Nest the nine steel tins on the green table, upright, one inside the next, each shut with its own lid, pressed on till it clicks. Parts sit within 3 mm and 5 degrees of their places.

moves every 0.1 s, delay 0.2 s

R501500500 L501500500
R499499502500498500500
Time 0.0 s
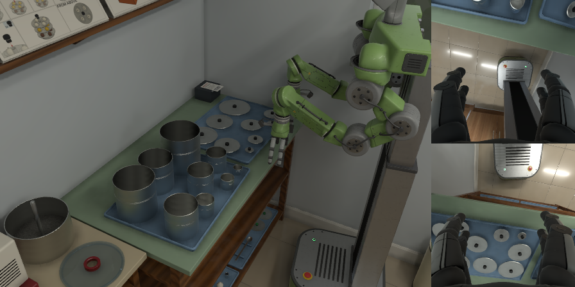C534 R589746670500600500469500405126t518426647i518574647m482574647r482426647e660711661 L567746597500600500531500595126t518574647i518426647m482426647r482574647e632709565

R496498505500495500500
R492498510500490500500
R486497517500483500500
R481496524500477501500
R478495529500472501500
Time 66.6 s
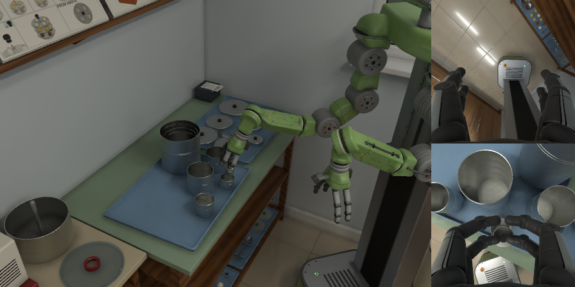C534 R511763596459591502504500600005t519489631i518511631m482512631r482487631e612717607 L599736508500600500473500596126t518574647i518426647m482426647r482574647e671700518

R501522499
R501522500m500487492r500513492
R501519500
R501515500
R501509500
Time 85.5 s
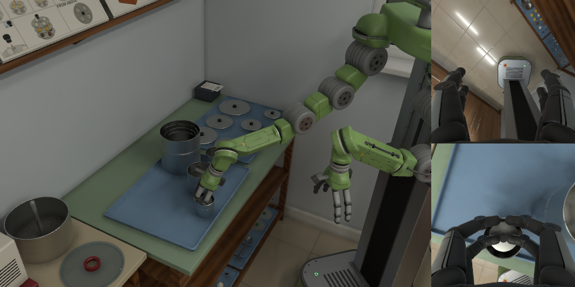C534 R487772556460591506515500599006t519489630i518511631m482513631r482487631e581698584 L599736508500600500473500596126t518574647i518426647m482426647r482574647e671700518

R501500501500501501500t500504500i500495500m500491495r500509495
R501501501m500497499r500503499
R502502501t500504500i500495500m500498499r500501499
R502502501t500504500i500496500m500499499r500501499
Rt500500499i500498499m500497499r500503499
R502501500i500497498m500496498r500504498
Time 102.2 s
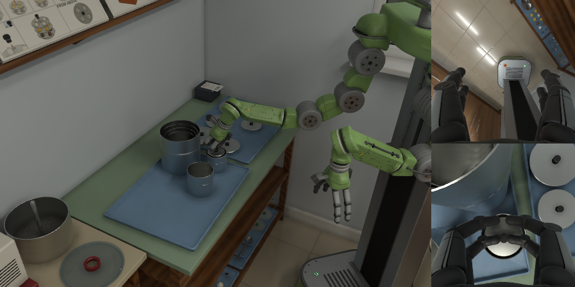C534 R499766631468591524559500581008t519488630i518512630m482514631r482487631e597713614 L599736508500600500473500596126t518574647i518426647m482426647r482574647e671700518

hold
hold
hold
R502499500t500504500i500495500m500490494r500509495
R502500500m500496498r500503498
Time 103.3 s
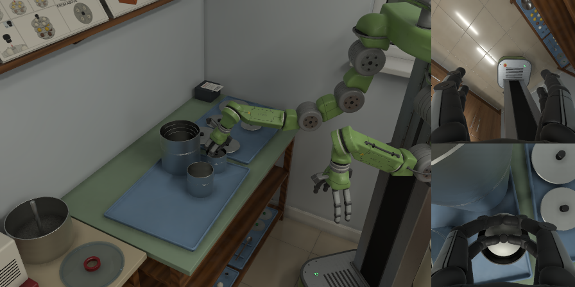C534 R499769631467591524559500581000t519492630i518506630m482514631r482487631e597713614 L599736508500600500473500596126t518574647i518426647m482426647r482574647e671700518

hold
R501500500500501500500t500497500i500502500m500499499r500501499
R501499500t500491501i500510501m500503500r500496500
Rt500488502i500515501m500507500r500493500
Rt500490501r500493500
hold
Rr500498500
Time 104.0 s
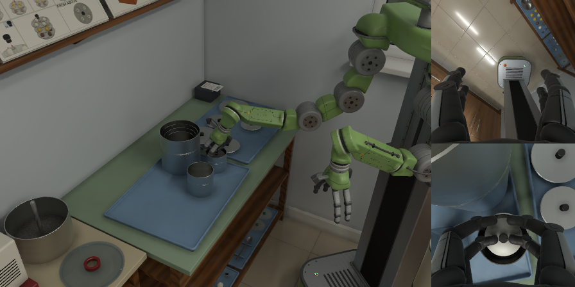C534 R499769631468591524560500580021t519481631i518518631m482519631r482481630e597713614 L599736508500600500473500596126t518574647i518426647m482426647r482574647e671700518

hold
R501498500i500501500m500501500
R502493500
R502487501
R503480507500502500500
R506478514500503500500
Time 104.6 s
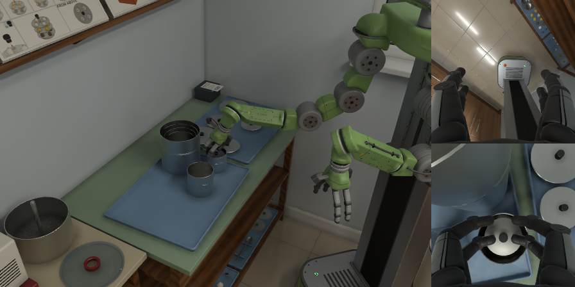C534 R499767631467591524560500580027t519479631i518521631m482521631r482479630e597713614 L599736508500600500473500596126t518574647i518426647m482426647r482574647e671700518

R510484523500505500500
R513493532500508500500
R518501544500510500500
R522504553500512500500
R525506557500513500500
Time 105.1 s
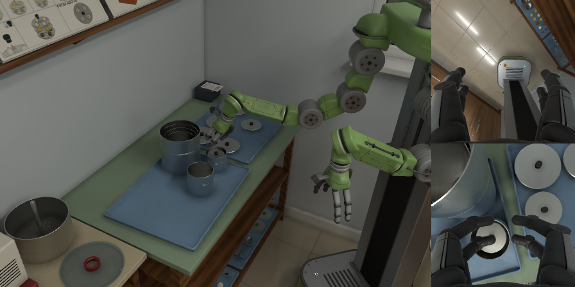C534 R504760644470591527567500574027t519479631i518521631m482521631r482479630e600713618 L599736508500600500473500596126t518574647i518426647m482426647r482574647e671700518

R527507557500513500500
R529506557500512500500
R531506556501512499500
R533506555501513499500
R534506554501513500500
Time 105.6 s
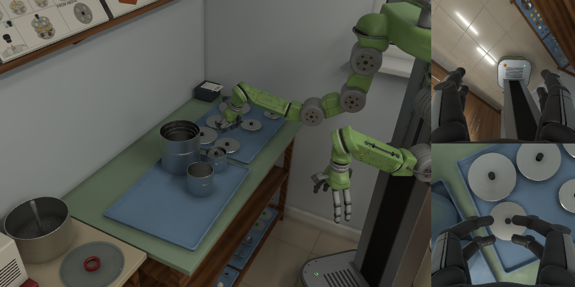C534 R518763675477592533583501556027t519479631i518521631m482521631r482479630e605715628 L599736508500600500473500596126t518574647i518426647m482426647r482574647e671700518

R535506553501512500500
R537506553501512500500
R538506552501512500500
R539506550500512500500
R541506548500512500500
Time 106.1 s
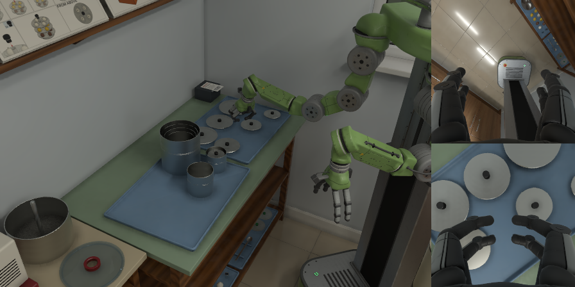C534 R537767705485592537593501536027t519479631i518521631m482521631r482479630e609715637 L599736508500600500473500596126t518574647i518426647m482426647r482574647e671700518

R542505548501513500500
R543506547501513499500
R544505546501513499500
R544505544501513500500
R542506541501513500500
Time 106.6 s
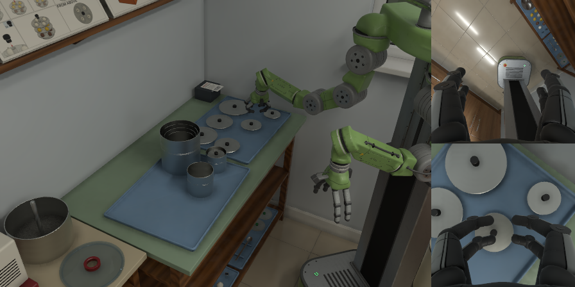C534 R560772733495592539599500513027t519479631i518521631m482521631r482479630e613713649 L599736508500600500473500596126t518574647i518426647m482426647r482574647e671700518

R536508534501511500500
R529511526501508500500
R520517517501506500500
R512521509501504500500
R506518504
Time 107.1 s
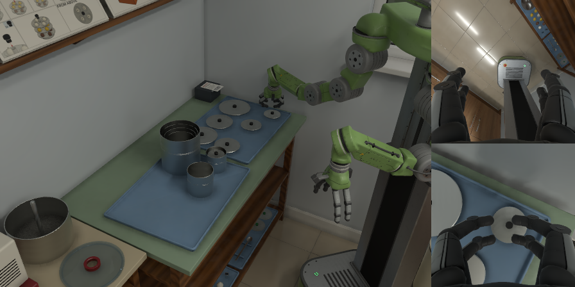C534 R580777752503592540600500493027t519479631i518521631m482521631r482479630e615709660 L599736509500600500473500596126t518574647i518426647m482426647r482574647e671700518

R502512500
R500507499500500500500
R500503499
hold
R501500499
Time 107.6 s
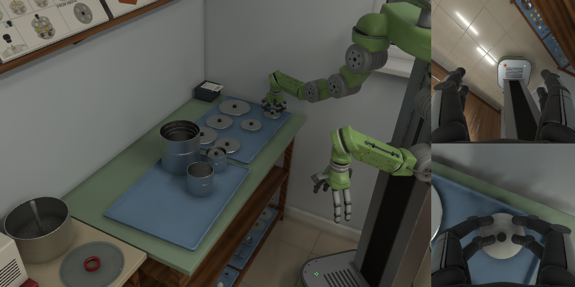C534 R582785754504592540599500490027t519479631i518521631m482521631r482479630e615708663 L599736508500600500473500596126t518574647i518426647m482426647r482574647e671700518

hold
hold
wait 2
R501498499
R501498498
hold
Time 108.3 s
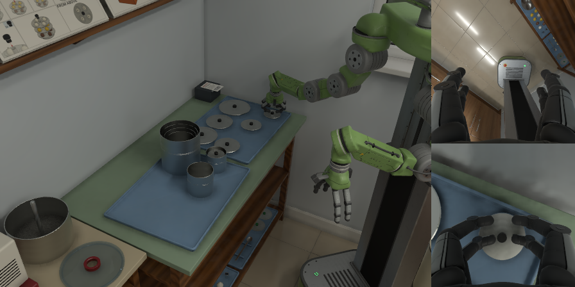C534 R582785754504592540599500490027t519479631i518521631m482521631r482479630e615709662 L599736508500600500473500596126t518574647i518426647m482426647r482574647e671700518

hold
hold
R500500500t500506500i500495500m500495500r500505501
R499500501
Ri500495500m500495500r500505500
Rt500503500i500495500m500495500r500506500
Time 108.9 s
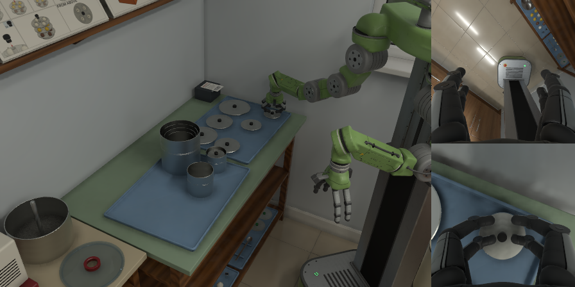C534 R582786754504592540599500490019t519483631i518518631m482518631r482482631e614708663 L599736508500600500473500596126t518574647i518426647m482426647r482574647e671700518

Ri500495500m500495500
Rt500503500i500496500m500496500
Rt500499499i500499499m500498499r500502499
Rt500501498i500495497m500494496r500507496
R501498499t500504496i500492494m500490493r500511493
R500495499t500505497i500491495m500489493r500512493
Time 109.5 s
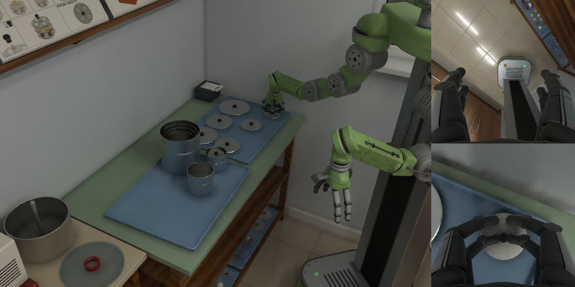C534 R581785754504592540599500490010t519486630i518512630m482514631r482486632e614708663 L599736508500600500473500596126t518574647i518426647m482426647r482574647e671700518

R500486499i500495498m500489494
R498477497500499500500t500501500i500499500r500511493
R493473492500497500500t500499500i500501501m500490495r500510494
R487473486500496500500t500499501i500502501m500491496r500509495
R478480476500493500500t500498503i500507505m500497500r500503499
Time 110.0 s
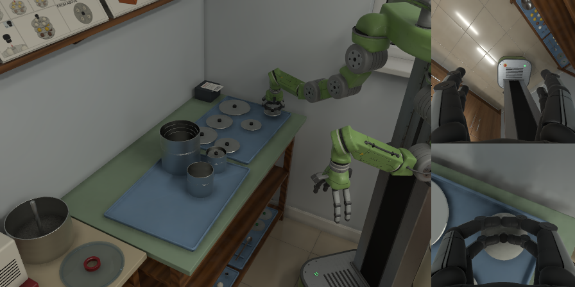C534 R580779753503591540600500491000t519490628i518505626m482514631r482486631e615709660 L599736509500600500473500596126t518574647i518426647m482426647r482574647e671700518

R468486467500490500500t500499503i500506504m500496499
R461490460500488500500
R457490455500487500500m500495498r500504498
R456490452500487500500m500495498
R458490451499487500500m500494498r500505498
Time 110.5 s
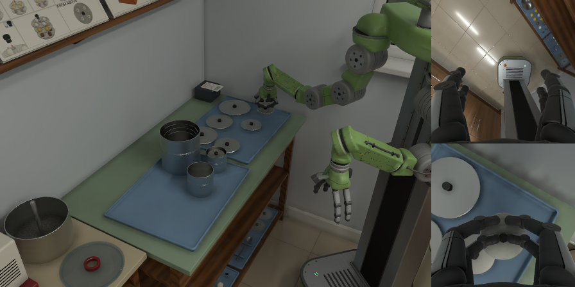C534 R564770737496591541600500508007t519488631i518511630m482514632r482486632e613713648 L599736508500600500473500596126t518574647i518426647m482426647r482574647e671700518

R459491449499487500500
R460491448500487500500m500493497r500506497
R461490448500487500500
R462490447499487500500m500493496r500507496
R464490446499487501500
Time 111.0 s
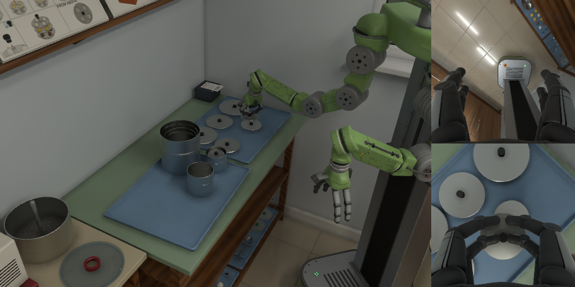C534 R540765709487591539595499532007t519488631i518511630m482514632r482486632e609714636 L599736508500600500473500596126t518574647i518426647m482426647r482574647e671700518

R466490445499488501500m500492496r500508496
R468490443499488500500m500492495r500508495
R469490443500487500500m500491495
R470489442500487501500m500491494r500509495
R472489442499487501500
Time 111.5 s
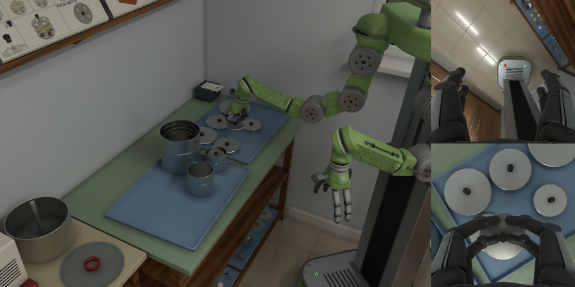C534 R521760679479591535584499554007t519488631i518511630m482514632r482486632e604714627 L599736508500600500473500596126t518574647i518426647m482426647r482574647e671700518

R474490441499487500500m500490494r500510495
R476491441499487500500m500490494r500510494
R479491446499488500500r500511494
R483494453499489500500m500489493
R487502463500492501500
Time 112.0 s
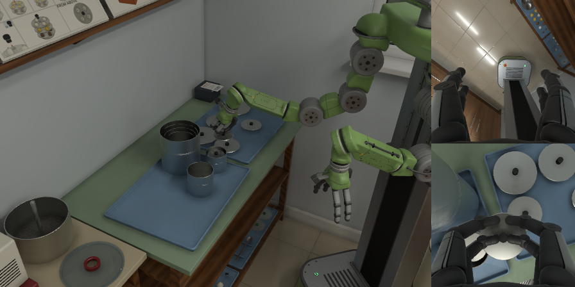C534 R505755647471591528569500572007t519488631i518511630m482514632r482486632e598711618 L599736508500600500473500596126t518574647i518426647m482426647r482574647e671700518

R491509474500494501500m500488493r500512493
R496512485499496500500
R499510493m500488492r500513492
R501506498m500487492
R501501499r500514492
